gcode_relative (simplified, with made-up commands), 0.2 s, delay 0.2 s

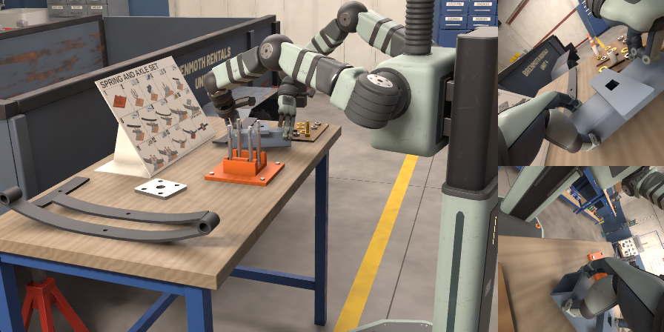R 497 -98 847, 14 15 -98, -60 80 4, 45, tips 13 11 105, 20 69 105, 6 69 105, -8 34 49. L 614 -10 848, -14 -16 -98, -60 80 -4, 45, tips 13 -11 105, 20 -68 106, 5 -68 105, -8 -34 50. Base. Camera -464 1417 1388, 56 -76 -34, -81 -58 -3

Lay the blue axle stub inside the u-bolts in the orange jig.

T1 G91 G1 X0.4 Y-0.5 Z4.7 A0.0 B0.0 C0.0 S29.6
T2 G91 G1 X-0.1 Y0.1 Z4.2 A0.0 B0.0 C0.0 S29.8
T2 M100 (ring) 0.0 -0.5 -1.3
